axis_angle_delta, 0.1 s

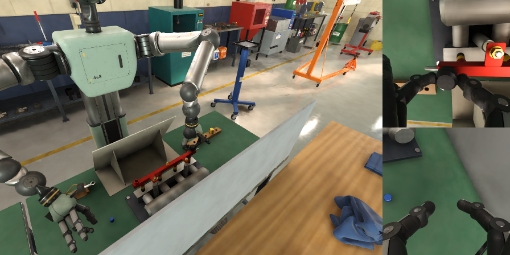R 578 -315 141, 64 39 -66, 77 -38 51, 30, tips 0 -25 144, 23 102 129, 0 23 146, -23 101 131. L 514 206 163, 1 11 -99, -12 -99 -11, 25, tips 0 23 144, 23 -84 143, 0 -20 146, -23 -78 145. Base. Camera 1022 -284 833, -58 54 -61, 65 76 5

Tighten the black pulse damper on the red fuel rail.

right position: 0.0 0.0 0.0; rotation: -0.97 -0.23 -0.09 0.1; gripper: 3.1; thumb: 0.0 -0.1 0.0; index: 0.0 0.0 0.0; middle: 0.0 0.0 0.0; ring: 0.0 0.3 -0.3
left position: -0.1 0.0 0.0; rotation: 0.00 0.01 -1.00 10.0; gripper: 1.0; thumb: 0.0 -2.2 -0.9; index: 0.0 -0.5 -0.3; middle: 0.0 3.4 -1.7; ring: 0.0 0.0 0.0
base: 0.0 0.0 0.0
